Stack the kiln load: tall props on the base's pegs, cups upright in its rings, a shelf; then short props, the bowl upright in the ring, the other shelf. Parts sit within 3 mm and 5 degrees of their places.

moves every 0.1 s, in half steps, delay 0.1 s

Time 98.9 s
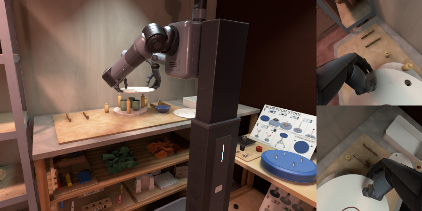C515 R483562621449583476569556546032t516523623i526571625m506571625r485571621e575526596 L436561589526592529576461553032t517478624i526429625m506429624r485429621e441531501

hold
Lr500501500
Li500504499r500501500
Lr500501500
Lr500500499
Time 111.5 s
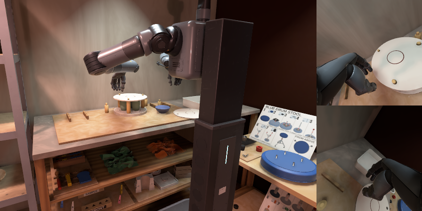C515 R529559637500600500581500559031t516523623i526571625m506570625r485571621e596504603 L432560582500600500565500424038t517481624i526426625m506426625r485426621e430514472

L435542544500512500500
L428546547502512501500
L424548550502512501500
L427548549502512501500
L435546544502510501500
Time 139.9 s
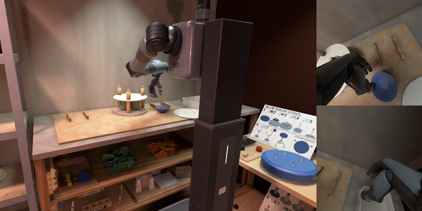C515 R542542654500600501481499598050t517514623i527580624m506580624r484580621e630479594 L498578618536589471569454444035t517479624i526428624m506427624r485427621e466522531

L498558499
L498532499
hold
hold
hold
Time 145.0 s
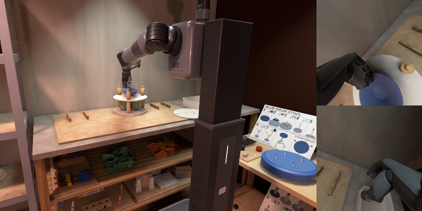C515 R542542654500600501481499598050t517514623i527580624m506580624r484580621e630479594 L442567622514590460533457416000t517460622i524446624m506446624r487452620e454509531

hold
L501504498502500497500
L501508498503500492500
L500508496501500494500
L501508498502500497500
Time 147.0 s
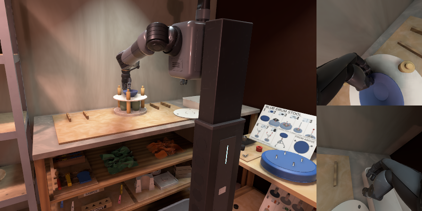C515 R548560642494599488527513595028t517526623i526570624m506571624r485571621e628486596 L443570622518591462532458415013t517468623i525438624m506438624r486443620e454511530

R518540471492534505500t501506499i500496499m500497499
R519538469492534505500t500494502i500502501m500501501 Lr499491501
R520536468491534504500t500495501i500502501 L500496500
R520532468491534506500 L500472500
R523530467493534507500 L503446499
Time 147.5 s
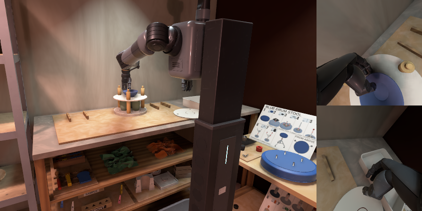C515 R552570634486598484553521582029t517524623i526570625m506570625r485571621e629490595 L443569622518591461532458415033t516479623i526429624m506428624r485429621e454511530

R526528466493534507500 L510424499501496498500e477472495
R526526466493534507500 L524414499501492498500
R527524465493534507500e515492491 L556432497498486499500
R528522466493534507500e519490488 L585458499497480498500
R530518467495534508500 L602482500498476496500
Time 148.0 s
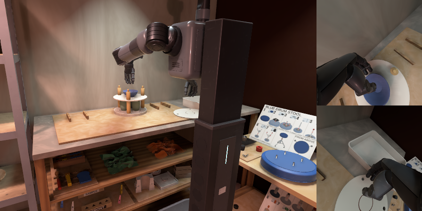C515 R559577625474595485575530559031t517523624i526570625m506570625r485571621e633491593 L452550621522590463538458418034t516479623i526429624m506428624r485428621e449506528

R531518465496534510500 L609494499499474497500
R530516462496534510500 L610498498499472497500
R530514462496534510500 L608500497499472497500
R530512462497534508500 L606500496499472497500
R528512463497532508500e533510469 L603500498499474497500e535510519
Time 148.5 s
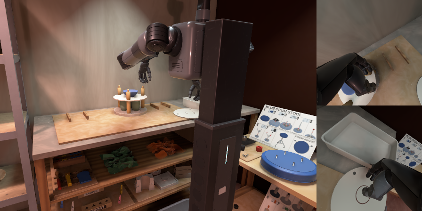C515 R567581615461592493587539531031t517523624i526570625m506570625r485571621e639488588 L482549621532590470557456430034t516479623i526429624m506428624r485428621e455511531

R517510468497524508500e538548458 L583500500499480497500e530504516
R515506479499518506500e539570449 L559500499499486497500
R517506484500516504500e535574444 L549500497499488497500
R518506486500516504500e530564444 L546500498499488497500
R520506479501520506500e526574431 L560500498501484498500e521496515
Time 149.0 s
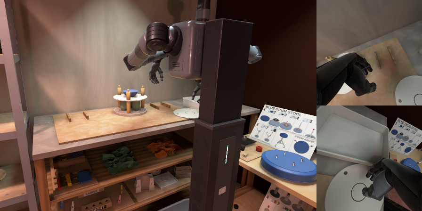C515 R571583608455589500589544512031t517523624i526570625m506570625r485571621e649500576 L501549621539589476567454441034t516479623i526429624m506428624r485428621e463513534

R525508471502528508500e526594405 L585500499501478498500e524478522
R534510465502534508500e519600382 L601510497499476497500e525464528
R536512461502536508500e507590375 L602528495499476497500e530462528
R534512460502536508500e496576375 L582552497501478498500e532484520
R530512462504536509500e486562376 L553580498501484498500e534516507
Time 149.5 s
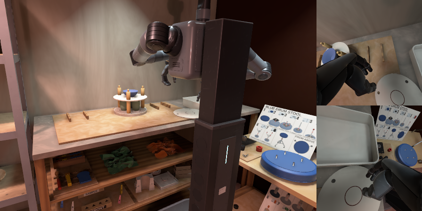C515 R580586599450585517584552485031t517523624i526570625m506570625r485571621e654527542 L528555621545588485577453457034t516479623i526429624m506428624r485428621e472507542

R529518464505534508500e480546384 L527600498499492497500e528536496
R531524470505532508500e477530396 L510606499e524540491
R533532478503528507500e476520410 L500604500e521538489
R533538485502520504500e474514428 L500598500e524536489
R524532491501512503500e479510451 L500586500e524530491
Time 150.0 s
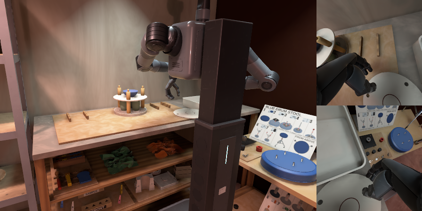C515 R588592593451581532574558466031t517523624i526570625m506570625r485571621e649535519 L531581621547587486578452460034t516479623i526429624m506428624r485428621e478515541

R511516497 L500570500
L497546501
L498520499
hold
hold
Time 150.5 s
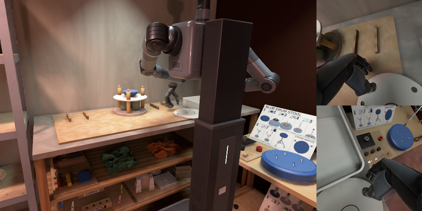C515 R591595592452581534572559464031t517523624i526570625m506570625r485571621e646536513 L531594621547587487578452460034t516479623i526429624m506428624r485428621e483520539

hold
hold
R494522499e482514491 L507522500e511496505
R488542497e466528483 L513542498e525494509
R488544497e459530482 L511542497e525494509
R491534499500498500500e463526484 L507530497500498500500e517494506
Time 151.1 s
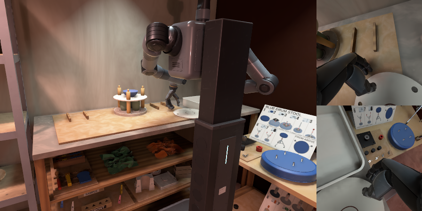C515 R589600592452581534572559464031t517523624i526570625m506570625r485571621e643539511 L532599620547587486578452460034t516479623i526429624m506428624r485428621e486520540

R497516501e478516491 L501516498e510496504
R500504500 Lt500499501
Li500498501m500498502
Lm500497502r500499500
R499500502 L502506497i500497501
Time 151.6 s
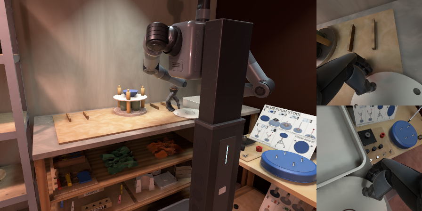C515 R588604591451581534573559464031t517523624i526570625m506570625r485571621e638542508 L533602620546588487579453460031t517478624i526430625m506431624r485429621e488518541

R492500505e489508503 L508506495498500499500m500496502
R487500506e480516502 L514506492m500496502e503494502
R486500508e476518501 L519506488i500497500m500496501e501492506
R485500509e473518502 L522506488i500497500m500496501e502494504
R482500510500500500500e472518504 L522508488m500496501
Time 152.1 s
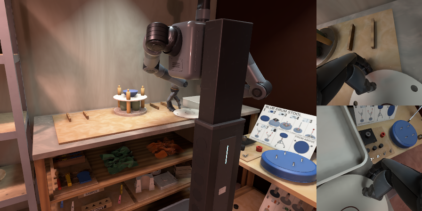C515 R586604592452581533573558464033t517523624i526571625m506573625r485571621e634545508 L535602619546588487579453461034t517478624i526428625m506427624r485428621e488517542

R479502511e474516505 L523510486i500501500m500499501
R481502512m500496499r500499499 L522510488
Ri500497499m500494499 Lm500504501
Rm500492499r500497499 L517512492492500486500i500504499m500505501r500502499
Ri500496499 L514510492489500479500m500506501r500503499e496502500
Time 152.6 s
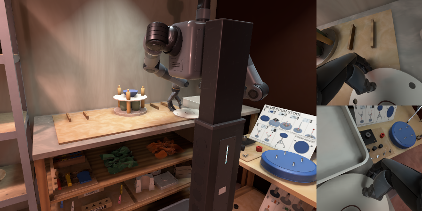C515 R585604593453582533574556463035t517523623i526573625m506576624r485573621e630547509 L536601619545589487580454460037t517478624i526425625m506422625r485426621e488516542

Ri500495499m500491499r500496500 L514510492487500475500i500505500m500507501e496494502
Rm500490499 L514510492487500475500i500504500m500508501e498500499
R483496508i499494499m500489499e486506496 L517506492491500480500m500510500r500502500e498504496
R483490508i499494500m500489499r500496499e479508492 L521502489m500510500r500500501
R483484508m500488499e478508493 L522496488m500512499
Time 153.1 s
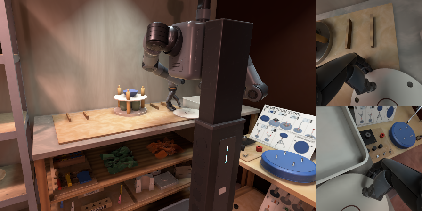C515 R585603593453582532574556463036t517523623i526573625m506576625r485573621e628548508 L535600619556581482573442464036t517478624i526429625m506422627r485428621e486514543

R484480507i499493499m500486498r500495499e478508493 L521490489m500514498
R484484507i499492499m500485497r500494499 L521492489m500516496r500502499
Rm500484496 Lm500519495
Ri499493499m500484496 Li499506499m500521495
Rm500484496 L522498490m500523494r500499500
